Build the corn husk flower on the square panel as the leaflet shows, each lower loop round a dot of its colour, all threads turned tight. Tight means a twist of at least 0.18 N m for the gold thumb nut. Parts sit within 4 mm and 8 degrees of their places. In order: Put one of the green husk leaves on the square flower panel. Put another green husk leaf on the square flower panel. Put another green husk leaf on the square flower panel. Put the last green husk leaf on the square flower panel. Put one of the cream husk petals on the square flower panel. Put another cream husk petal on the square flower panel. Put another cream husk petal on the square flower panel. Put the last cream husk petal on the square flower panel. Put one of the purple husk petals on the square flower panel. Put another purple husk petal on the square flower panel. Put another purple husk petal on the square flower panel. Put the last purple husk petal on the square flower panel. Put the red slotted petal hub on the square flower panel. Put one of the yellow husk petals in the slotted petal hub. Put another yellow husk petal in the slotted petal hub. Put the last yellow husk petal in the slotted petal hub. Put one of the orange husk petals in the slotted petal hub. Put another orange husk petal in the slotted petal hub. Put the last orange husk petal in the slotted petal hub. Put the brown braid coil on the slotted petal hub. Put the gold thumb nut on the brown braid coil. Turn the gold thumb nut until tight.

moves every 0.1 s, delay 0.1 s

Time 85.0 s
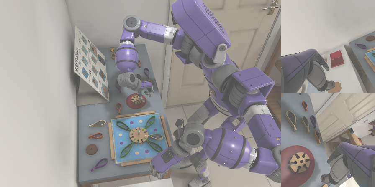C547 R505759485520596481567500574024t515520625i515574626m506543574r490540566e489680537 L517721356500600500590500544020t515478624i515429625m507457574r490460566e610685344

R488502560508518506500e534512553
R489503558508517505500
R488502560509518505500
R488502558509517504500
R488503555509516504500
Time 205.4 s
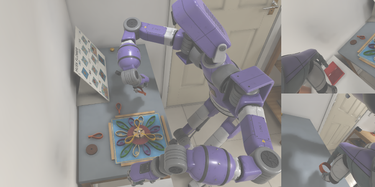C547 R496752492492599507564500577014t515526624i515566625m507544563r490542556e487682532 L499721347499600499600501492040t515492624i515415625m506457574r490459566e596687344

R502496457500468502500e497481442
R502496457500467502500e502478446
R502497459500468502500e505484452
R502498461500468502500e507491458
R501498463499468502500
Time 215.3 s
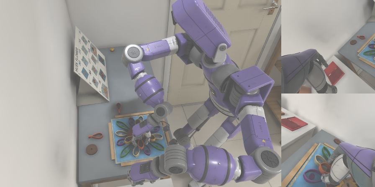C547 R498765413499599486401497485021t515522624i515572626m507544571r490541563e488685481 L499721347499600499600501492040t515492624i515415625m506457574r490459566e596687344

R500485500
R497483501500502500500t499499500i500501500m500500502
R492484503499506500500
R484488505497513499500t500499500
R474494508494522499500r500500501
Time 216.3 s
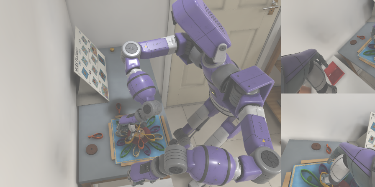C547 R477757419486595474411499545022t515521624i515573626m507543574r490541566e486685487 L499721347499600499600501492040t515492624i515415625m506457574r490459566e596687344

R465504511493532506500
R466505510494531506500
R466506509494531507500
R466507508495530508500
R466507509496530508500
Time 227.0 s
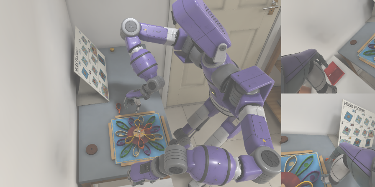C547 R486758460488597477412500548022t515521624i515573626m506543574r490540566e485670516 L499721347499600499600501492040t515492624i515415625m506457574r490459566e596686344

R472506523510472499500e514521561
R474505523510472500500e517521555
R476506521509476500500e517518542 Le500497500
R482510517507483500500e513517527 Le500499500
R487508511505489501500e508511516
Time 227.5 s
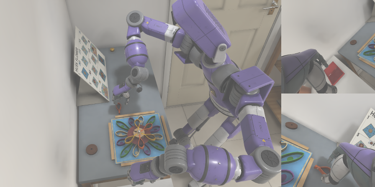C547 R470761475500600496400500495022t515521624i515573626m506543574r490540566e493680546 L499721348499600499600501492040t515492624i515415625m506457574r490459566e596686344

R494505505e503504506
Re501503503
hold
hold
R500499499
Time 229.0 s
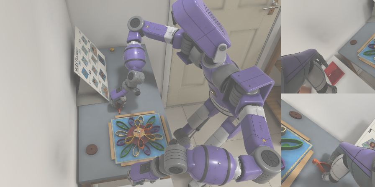C547 R466772478500600500401500485014t515526625i515567626m506543574r490540566e494689549 L499721347499600499600501492040t515492624i515415625m506457574r490459566e596686344

hold
R500499500500499500500t501510498i501492498m500500497
R501489498500498500500m500500497r500500497
R502478494501496500500m500500497
R507474479503487501500m500500497r500500497
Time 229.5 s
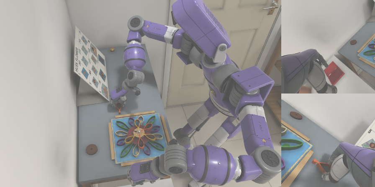C547 R467770478500600500401500484013t515526625i515565625m506544570r490540562e494688550 L499721347499600499600501492040t515492624i515415625m506457574r490459566e596686344

R512476464506476502500
R515480456507470503500m500500497r500501497e486482469
R516483454507469504500
R517486453506469504500m500500497r500501498
R517488453506469505500
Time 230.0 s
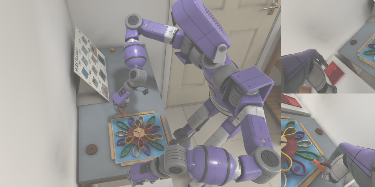C547 R472758460493599509417499445013t515526625i515565625m506544566r490541558e489680539 L499721347499600499600500492040t515492624i515415625m506457574r490459566e596686344

R517491456505470506500m500501498r500501499
R516493458504470506500
R513501467502477504500
R509510477501484503500e496502479
R505510488500491502500e498502488
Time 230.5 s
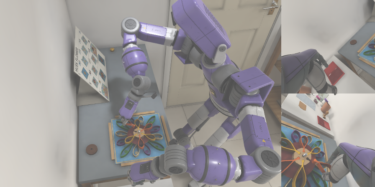C547 R480754437478597511457500410014t515526625i515565625m506545563r490542557e485675520 L499721347499600499600501492040t515492624i515415625m506457574r490459566e596686344

hold
R500501500
hold
hold
R500504500501501499500
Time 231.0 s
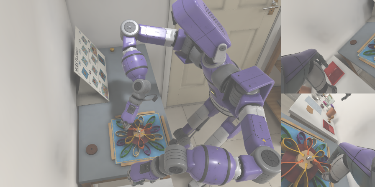C547 R482757434475596509465499406014t515526625i515565625m506545563r490542557e484675517 L499721348499600499600501492040t515492624i515415625m506457574r490459566e596686344

R500508499502502498500
R500507499
R501504499500501499500
R500504500498501495500
R497506501496500490500
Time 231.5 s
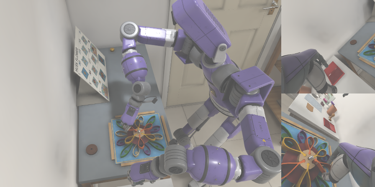C547 R482760433478597511462502407014t515526625i515565625m506545563r490542557e484677515 L499721347499600499600501492040t515492624i515415625m506457574r490459566e596686344

R496507502496500489500
R496508502496500489500
R497508501496500491500
R498508501497500494500
R499507501499500497500
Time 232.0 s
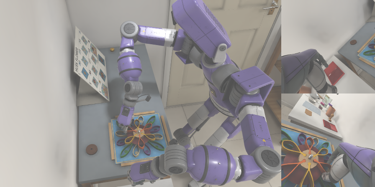C547 R481764434497600503463502407014t515526625i515565625m506545563r490542557e484679520 L499721347499600499600501492040t515492624i515415625m506457574r490459566e596686344

R499506500
hold
hold
hold
hold
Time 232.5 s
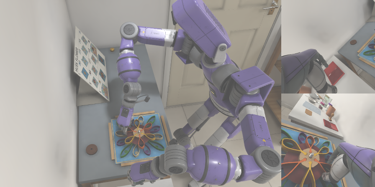C547 R481766434498600503463502407014t515526625i515565625m506545563r490542557e484680520 L499721347499600499600501492040t515492624i515415625m506457574r490459566e596686344

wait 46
Ri501494499r500501499
Rt500504499i500497499
Rt500499500i500501500r500499500
Rr500499501
Rt500498500i500502500
Rt500498500i500502500
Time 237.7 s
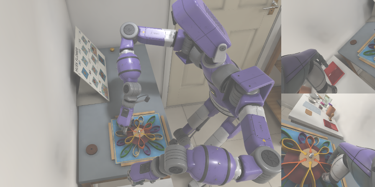C547 R481766434498600503463502407016t515525625i515567625m506545563r490542556e484680520 L499721347499600499600501492040t515492624i515415625m506457574r490459566e596686344

Rt500496500i500504500
Rm500500502r500500501
Rt500498500m500499506r500499505
Ri500501500m500498507r500498506
Rm500499507r500498506
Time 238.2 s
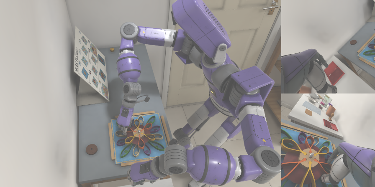C547 R481766434498600503463502407021t515521625i515571625m506544564r490542557e484681520 L499721347499600499600501492040t515492624i515415625m506457574r490459566e596686344

R500497500m500500505r500499505
R500493500
R500488500t500501500m500500502
R500484500t500499500i500502500m500500502
R495483498500502500500t500493500i500507500
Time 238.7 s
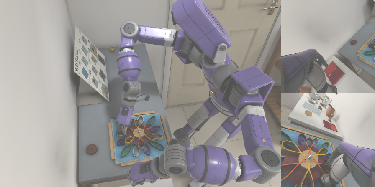C547 R481763434498600503463502407021t515521625i515572625m506543573r490540566e485679521 L499721347499600499600501492040t515492624i515415625m506457574r490459566e596686344

R489484495500506499500t500488500i500512500
R478490488500515499500t500487500i500512500
R466497480499524500500e496502476
R459502476499528500500
R457504476499529501500
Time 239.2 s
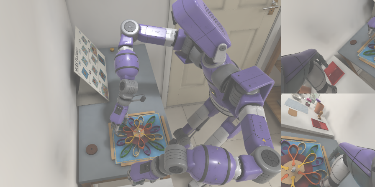C547 R471757429500600502444502417041t515508625i515585625m506543574r490540566e484675516 L499721348499600499600501492040t515492624i515415625m506457574r490459566e596686344

R456505475499530501500
R456507475499530501500
R457509476499529501500
R458510476499529501500
R467511481499523502500
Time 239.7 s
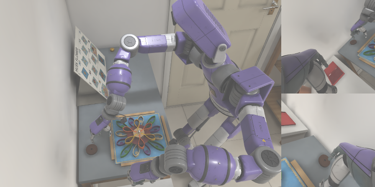C547 R448760415501600501409501459043t515507625i515586625m506543574r490540566e485683494 L499721347499600499600501492040t515492624i515415625m506457574r490459566e596686344

R478512487499516502500
R488508494500508502500
R496503498500503501500
hold
hold
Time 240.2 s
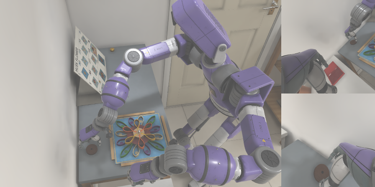C547 R437764409500600500401500484043t515507625i515586625m506543574r490540566e489691480 L499721347499600499600501492040t515492624i515415625m506457574r490459566e596686344

R500510501
R500519501t500503500i500497500
R500521501t500505500i500495500
R500517500
R501510500t500504500i500495500
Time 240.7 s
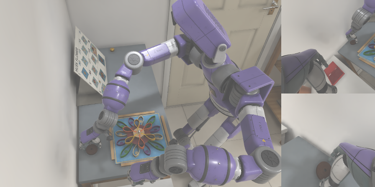C547 R437770410500600500401500484039t515509625i515583625m506543574r490540566e490694479 L499721347499600499600501492040t515492624i515415625m506457574r490459566e596686344

Rt501503500i500495500
R500503500t501503500i500495500
Rt500504500i500495500
Rt500504500i500495500
Rt501500500i500499500
R501501501t501505500i501495500m500500499r500500499
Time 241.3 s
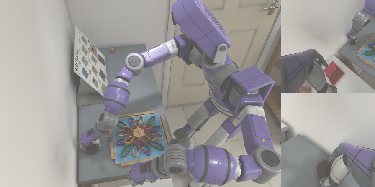C547 R437772410500600500401500484035t514512625i515579626m506543574r490540566e490696478 L499721347499600499600501492040t515492624i515415625m506457574r490459566e596686344

R504490501t501509499i501491499m500500497r500500497
R509478503
R527471509t500509499i501490499m500500497r500500497
R547474515t500509499m500500497r500500497e491467526
R557478519m500500497e494467524
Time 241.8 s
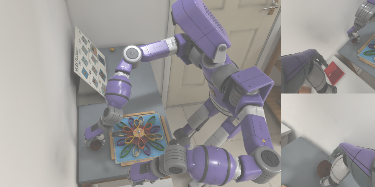C547 R446763412499600500401499484033t515513624i515578625m507543571r490540562e487689484 L499721347499600499600501492040t515492624i515415625m506457574r490459566e596686344

R560481520m500500497r500501497 Le498503500
R561484520
R562485520m500500497r500501497
R560487519
R558491518m500500497r500501498
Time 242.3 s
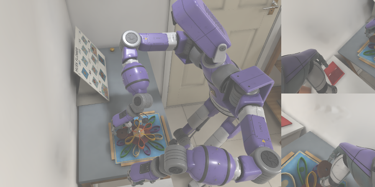C547 R478754423499600499401499484033t515513624i515578626m507543567r490541558e486675494 L499721347499600499600501492040t515492624i515415625m506457574r490459566e596687344

R546501515
R530509510
R515509505m500501498r500501499
hold
hold
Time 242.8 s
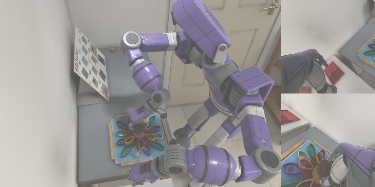C547 R495755428500600500401499484033t515513624i515578626m507544564r490543556e486675492 L499721347499600499600501492040t515492624i515415625m506457574r490459566e596687344

hold
R500501500
R500503500500500501500
R500504500
R500504500
R500503500
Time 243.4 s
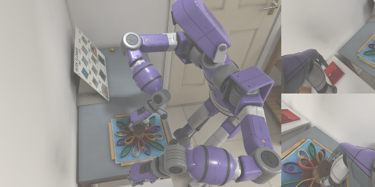C547 R495756428499600500401499484033t515513624i515578626m507544563r490543556e486676491 L499721347499600499600501492040t515492624i515415625m506457574r490459566e596687344

R500503500
R500504500
R500504500
hold
hold
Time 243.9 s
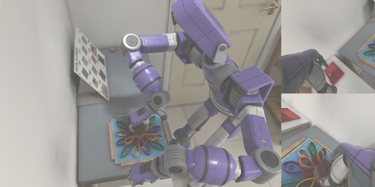C547 R495758428499600500401499484033t515513624i515578626m507544563r490543556e486677491 L499721347499600499600501492040t515492624i515415625m506457574r490459566e596687344

hold
R500508501
R500514501
R500511500
hold
hold
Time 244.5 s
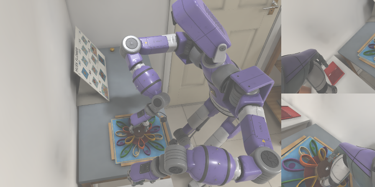C547 R495762429499600500401499484033t515513624i515578626m507544563r490543556e486680490 L499721347499600499600501492040t515492624i515415625m506457574r490459566e596687344

Rt501507500i501493499m500501500
R500500500501500500500t500502500i500498500m500501500
Rt500499500i500501500m500499500
Rt500499500i500501500m500499500
Rt500498500i500502500
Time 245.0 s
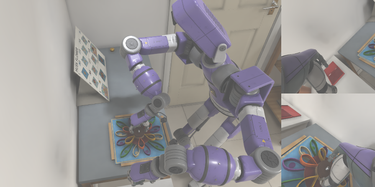C547 R495762429499600501401499484035t515511624i515579626m507544563r490543556e486680490 L499721347499600499600501492040t515492624i515415625m506457574r490459566e596687344

Rt500498500i500502500
Rt500495500i500506500m500500502r500499502
Rt500497500m500500506r500499505
Rt500499500m500499508r500499505
Rm500499507r500499506
R500499500m500500505r500499505
R500495500m500501503r500499504
